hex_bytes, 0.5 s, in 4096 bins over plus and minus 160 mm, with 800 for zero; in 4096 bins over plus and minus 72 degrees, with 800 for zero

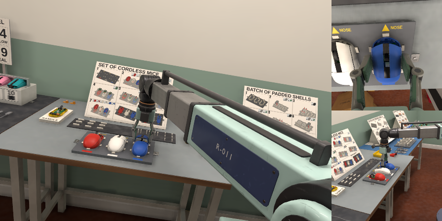R -28 425 840, 0 100 -1, 100 0 -3, 53. Camera 1275, 5 33 94, 99 -16 0

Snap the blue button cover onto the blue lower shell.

8067FF9318008008008E2
